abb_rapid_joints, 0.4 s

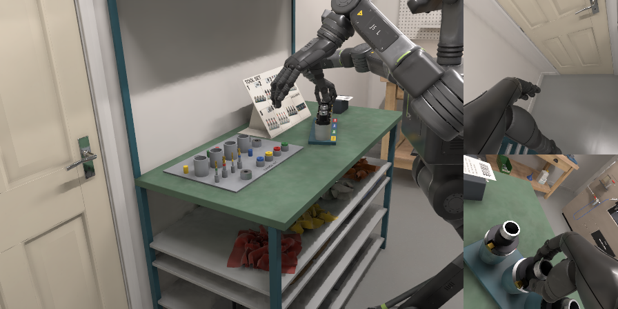R joints 107 72 -127 40 -98 105 -50, 264 -758 134, -2 1 -100, -97 -24 1, 29, tips 14 24 124, 24 67 126, 6 69 126, -10 43 56, -22 42 51. L joints 124 61 -79 111 86 -105 60, 407 290 422, 0 0 -100, -97 -25 0, 96, tips 15 12 123, 21 -106 124, 4 -106 125, -13 -107 122, -28 -104 102. Torso joints 337. Base. Camera 437 1245 668, 13 -92 -37, -99 -12 -5
T_ROB_R: MoveAbsJ [106.5,71.8,-127.2,40.0,-97.8,105.2,-50.5], vmax, fine, tool0;
T_ROB_R: g_MoveTo 28.5;
T_ROB_R: Set_thumb [14.3,24.1,124.0];
T_ROB_R: Set_index [24.0,66.6,125.6];
T_ROB_R: Set_middle [5.8,68.6,125.8];
T_ROB_R: Set_ring [-10.0,43.0,56.0];
T_ROB_R: Set_little [-22.0,42.0,50.9];
T_ROB_L: MoveAbsJ [124.1,60.7,-78.8,110.8,86.0,-105.1,60.4], vmax, fine, tool0;
T_ROB_L: g_MoveTo 96.0;
T_ROB_L: Set_thumb [15.1,12.0,123.1];
T_ROB_L: Set_index [21.1,-105.7,124.2];
T_ROB_L: Set_middle [4.0,-106.2,125.3];
T_ROB_L: Set_ring [-12.5,-106.9,121.5];
T_ROB_L: Set_little [-28.1,-104.4,102.2];
Set_torso [336.6];
Set_base [0.0,0.0,0.0];

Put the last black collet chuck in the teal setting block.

T_ROB_R: MoveAbsJ [104.9,71.6,-126.8,39.6,-96.9,104.1,-50.3], vmax, fine, tool0;
T_ROB_R: g_MoveTo 13.5;
T_ROB_R: Set_thumb [18.4,61.3,108.9];
T_ROB_R: Set_index [21.2,47.4,119.0];
T_ROB_R: Set_middle [5.9,47.1,115.7];
T_ROB_R: Set_ring [-10.1,43.3,56.0];
T_ROB_R: Set_little [-21.6,42.0,50.8];
T_ROB_L: MoveAbsJ [124.0,60.8,-78.8,110.8,86.0,-105.0,60.3], vmax, fine, tool0;
